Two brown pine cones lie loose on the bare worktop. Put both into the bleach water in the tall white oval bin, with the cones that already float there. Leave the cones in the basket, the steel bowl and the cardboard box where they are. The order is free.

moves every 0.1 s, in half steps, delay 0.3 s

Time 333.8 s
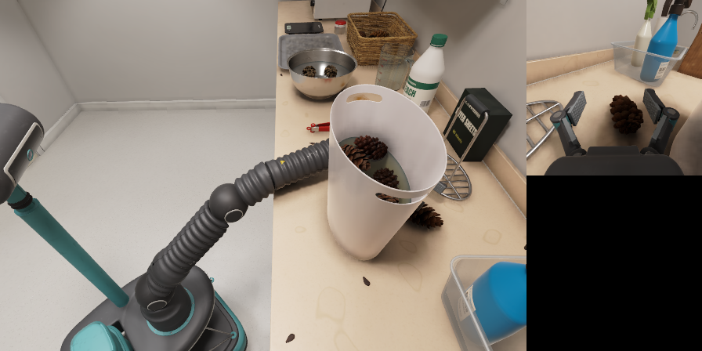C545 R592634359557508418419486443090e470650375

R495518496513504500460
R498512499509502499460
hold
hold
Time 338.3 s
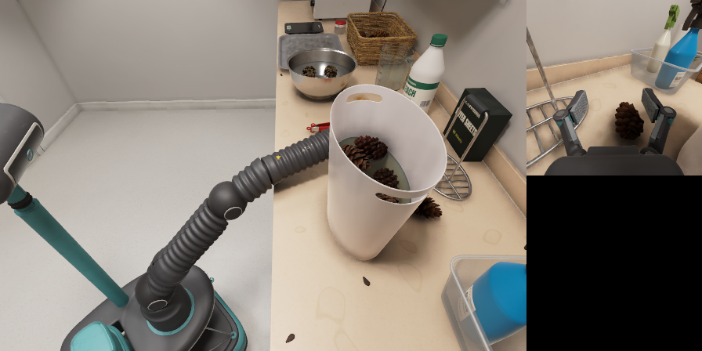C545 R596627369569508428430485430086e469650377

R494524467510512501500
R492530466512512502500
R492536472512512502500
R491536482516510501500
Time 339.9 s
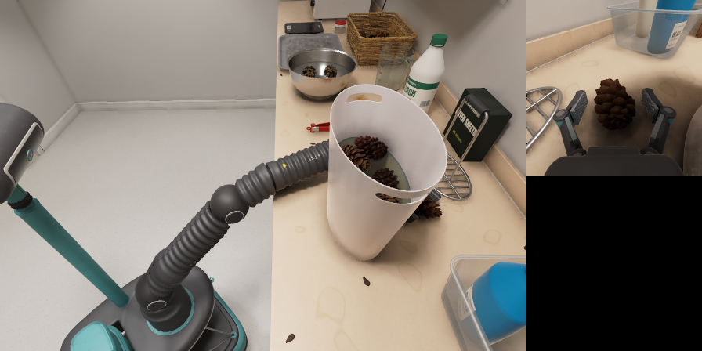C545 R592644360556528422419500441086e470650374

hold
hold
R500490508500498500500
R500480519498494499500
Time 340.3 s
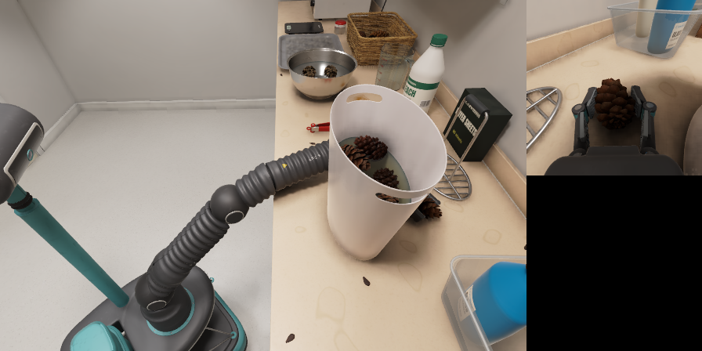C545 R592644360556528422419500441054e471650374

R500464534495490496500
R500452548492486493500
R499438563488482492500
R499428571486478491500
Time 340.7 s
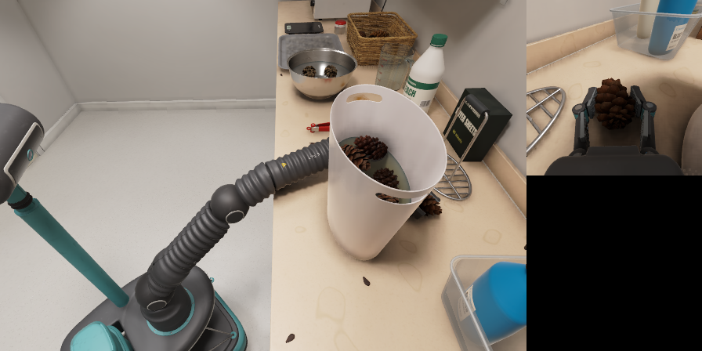C545 R592642362558528423420500440053e470650375

R496420574488476490500
R491418575488476490500
R486416571487474489500
R483416568487474489500
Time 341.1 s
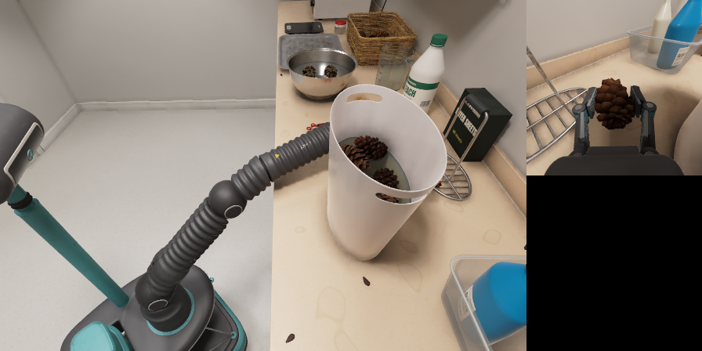C545 R592630374568519429428498430053e468650379

R478412564488474490500
R478416564488472492500
R473412561488472490500
R469410557488472490500
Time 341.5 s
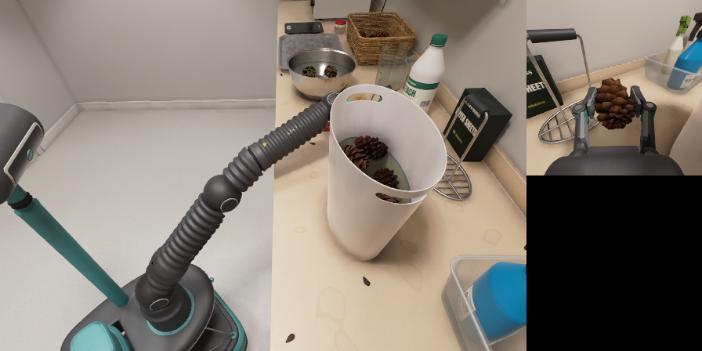C545 R589612389581508441442496419053e464648383

R464412554488472490500
R460412546490472491500
R451410531494472494500
R444414512494474498500
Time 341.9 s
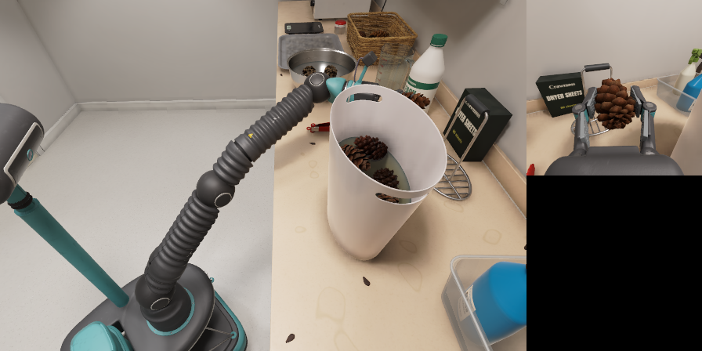C545 R583594402591499458458492410053e460646385

R437422480499480504500
R437440455505486512500
R438458430509492518500
R442476419510496522500
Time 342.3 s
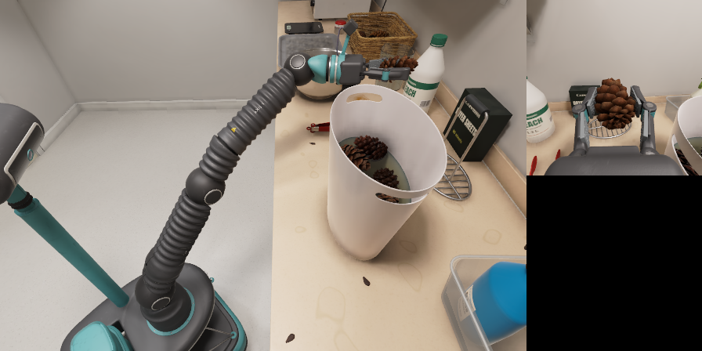C545 R573575409597493477476488404053e453640382

R448496412512498527500
R454514412513500531500
R458528413513502533500
R464538420510502535500
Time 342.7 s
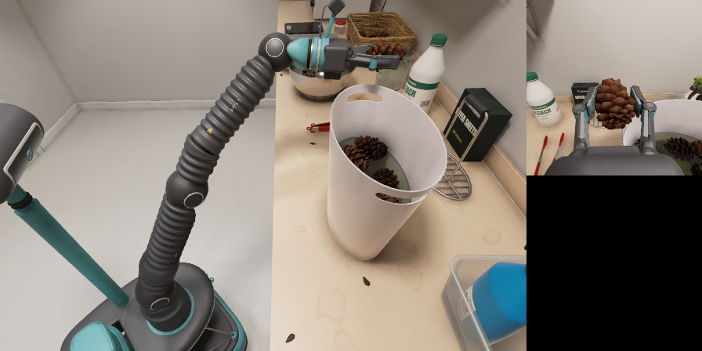C545 R560565396599504484484491402053e444633373

R471544426511502533500
R475544431509504530500
R478540443509504526500
R483532455508502521533
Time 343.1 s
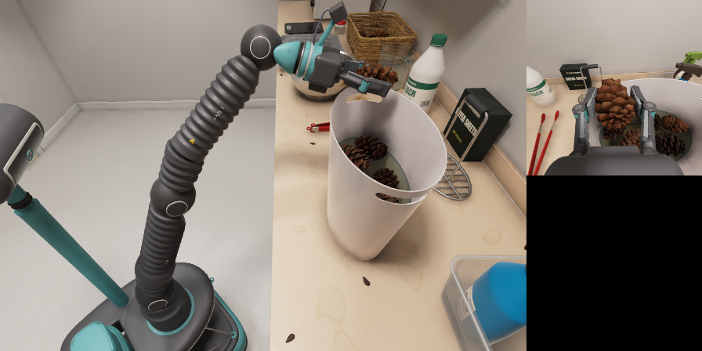C545 R551571376594531485486496401053e439629363

R489522467506500514500
R494516479503500509500
R497508491500502506500
hold
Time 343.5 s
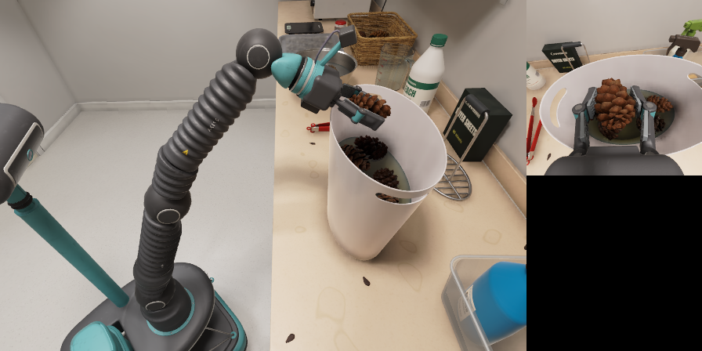C545 R547578366588546486484500401053e438628359

hold
hold
hold
hold
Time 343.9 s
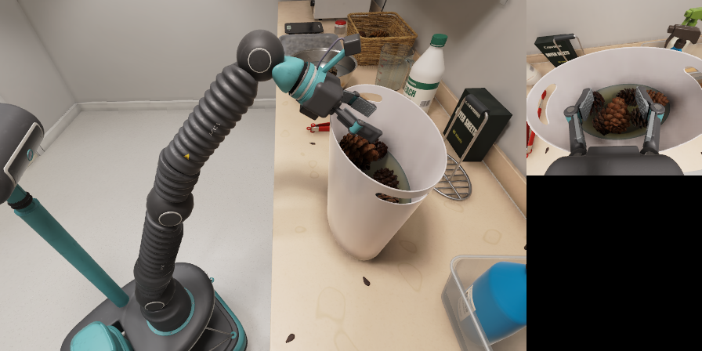C545 R546581363585550486484500401078e440629359

hold
hold
hold
hold
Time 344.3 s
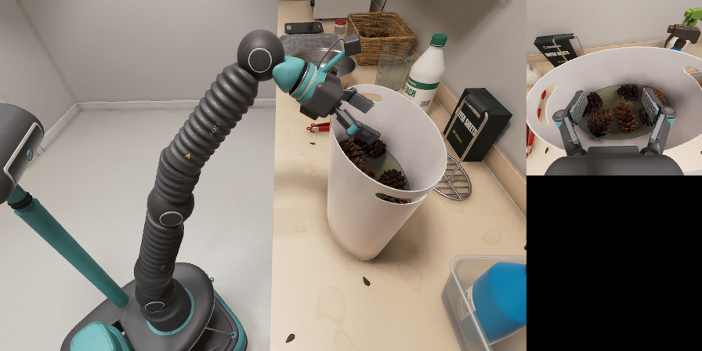C545 R546581363585550486484500401087e440629359

hold
hold
hold
hold
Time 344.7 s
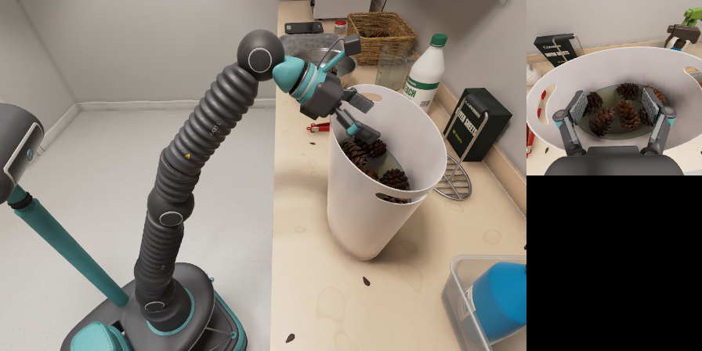C545 R546581363585550486484500401087e440629359

hold
hold
hold
hold
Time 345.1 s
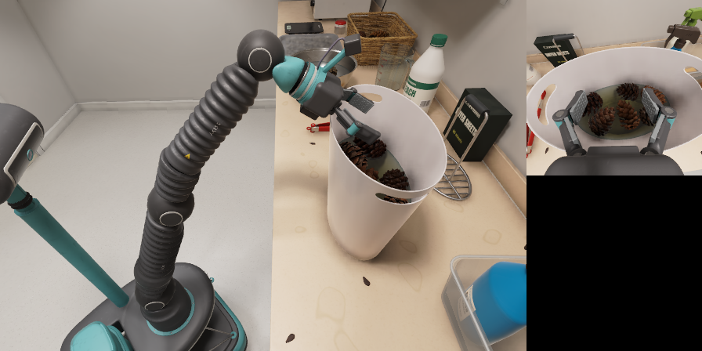C545 R546581363585550486484500401087e440629359

hold
hold
hold
hold
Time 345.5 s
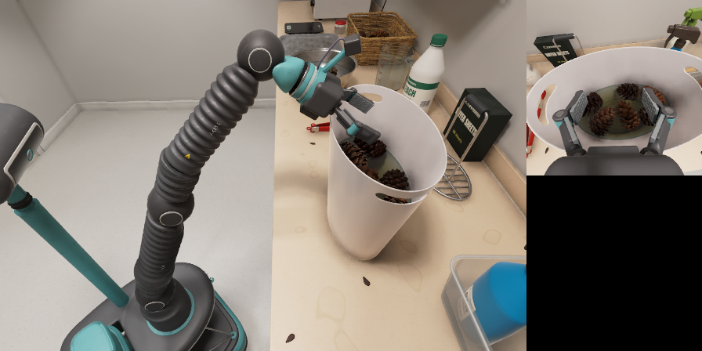C545 R546580363585550486484500401087e440629359

hold
hold
hold
hold
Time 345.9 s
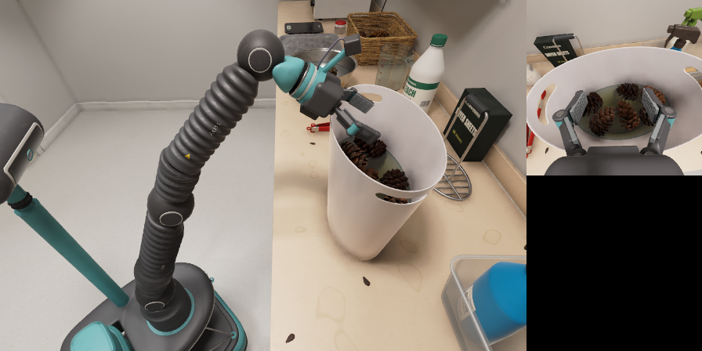C545 R546580363585550486484500401087e440629359

hold
hold
hold
hold
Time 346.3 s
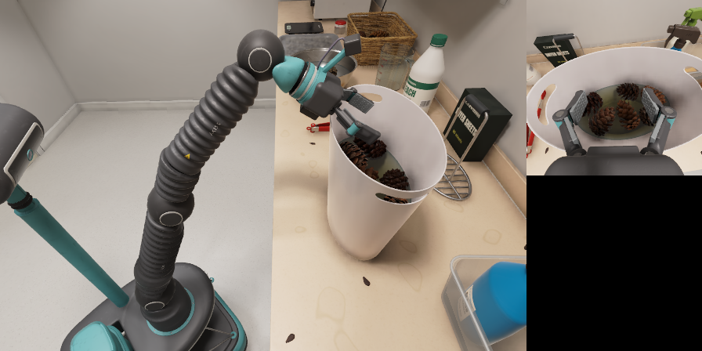C545 R546580363585550486484500401087e440629359

hold
hold
hold
hold
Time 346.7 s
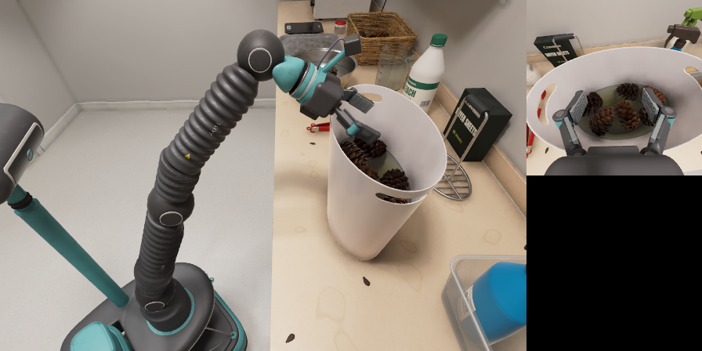C545 R546581363585550486484500401087e440629359

hold
hold
hold
hold
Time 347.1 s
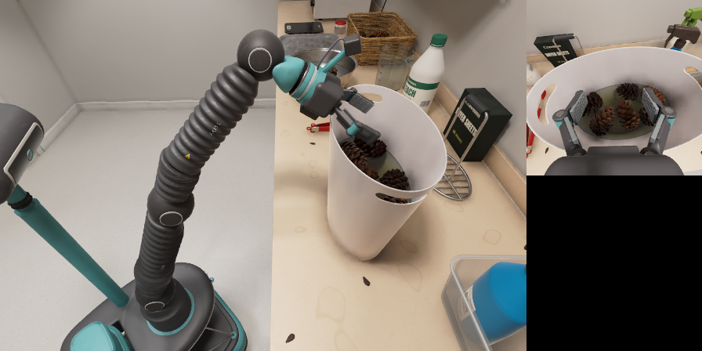C545 R546580363585550486484500401087e440629359

hold
hold
hold
hold
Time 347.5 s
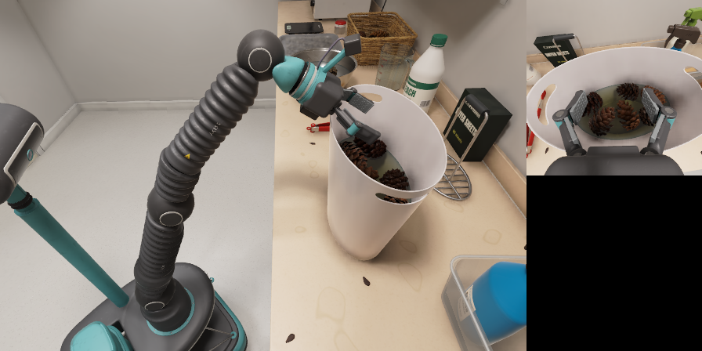C545 R546580363585550486484500401087e440629359

hold
hold
hold
hold
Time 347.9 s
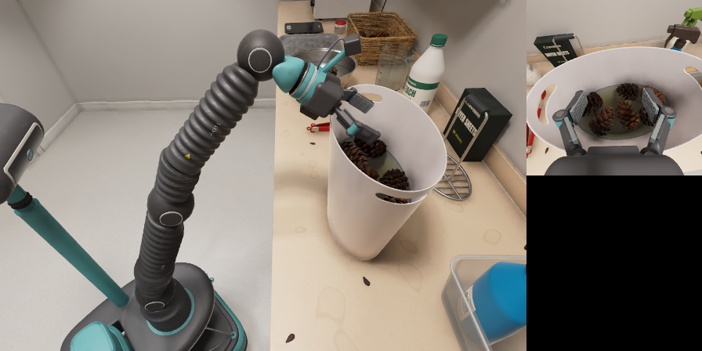C545 R546581363585550486484500401087e440629359

hold
R496488499500498494500
R490474497499498489500
R466456494500498487500
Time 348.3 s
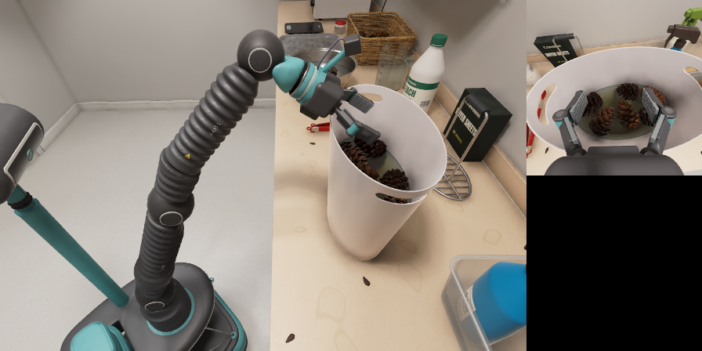C545 R546580363585550486484500401087e440629359

R447448494499498489500
R417452491501498496500
R404472493504498508500
R394492492508500515500
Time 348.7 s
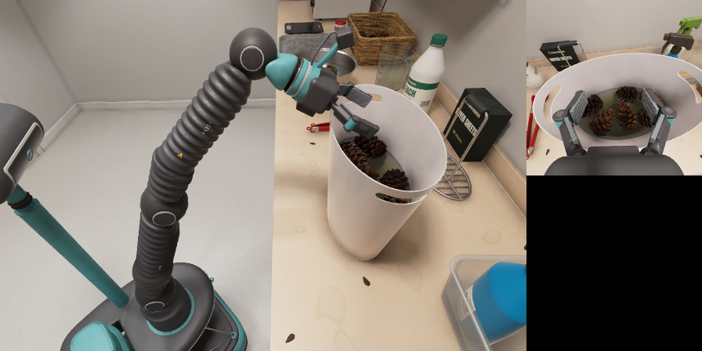C545 R544576362588545487485501401087e436627358

R395510492508500521500
R404520493508498521500
R420520494509498519500
R440516496506500514500
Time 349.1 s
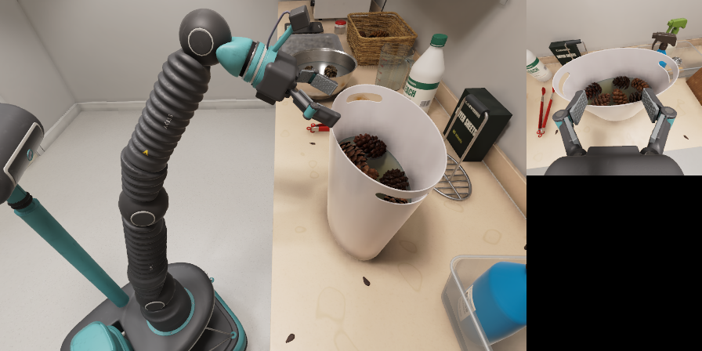C545 R524569361587548489486503401087e425624356

R463512499503500511500
R481506500
hold
R500500500
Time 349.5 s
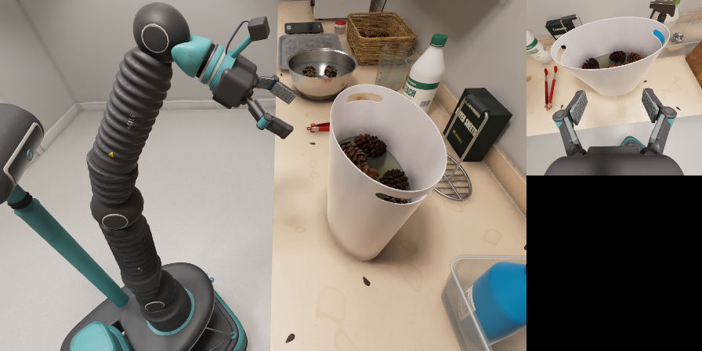C545 R507572359581559492486506401087e413622353

hold
hold
hold
hold
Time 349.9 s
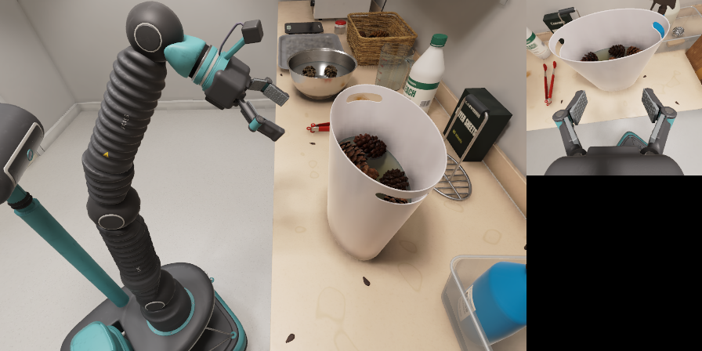C545 R504573359579561493486506401087e412622353

hold
hold
hold
hold
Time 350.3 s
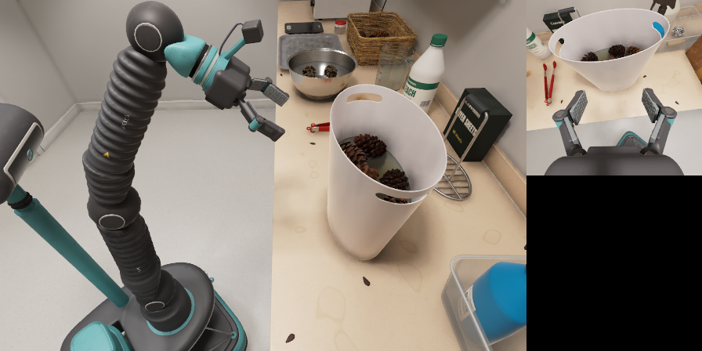C545 R504573359579561493486506401087e412622353

hold
hold
hold
hold
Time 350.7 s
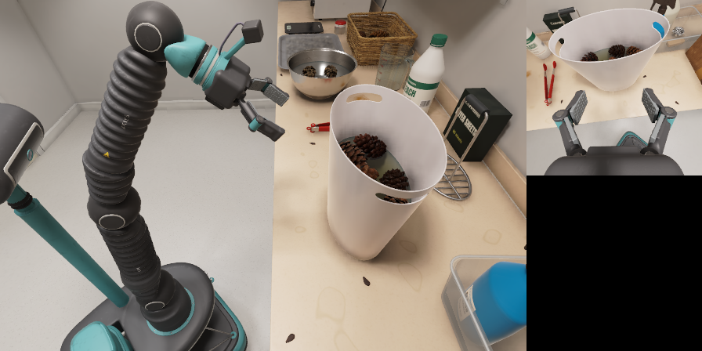C545 R504573359579561493486506401087e412622353

hold
hold
hold
hold
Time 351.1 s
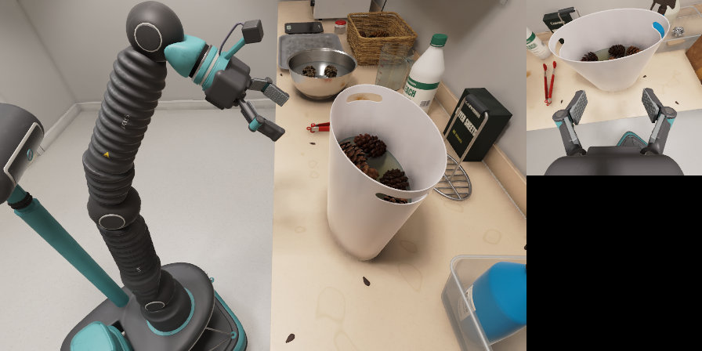C545 R504573359579561493486506401087e412622353

done
